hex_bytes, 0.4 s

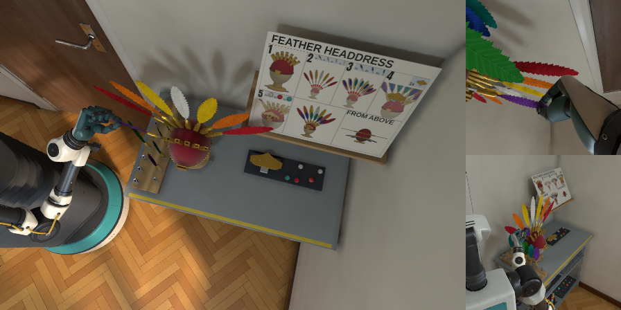R -329 810 341, 91 -36 -21, 11 -28 95, 0, tips 15 37 124, 17 50 125, 6 45 63, -10 43 56, -22 42 51. Base. Camera 1171, 1 96 28, 100 -1 0

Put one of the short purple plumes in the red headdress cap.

8747E48258067EA822FEB800800800800800800800800800800800800800800800800800800
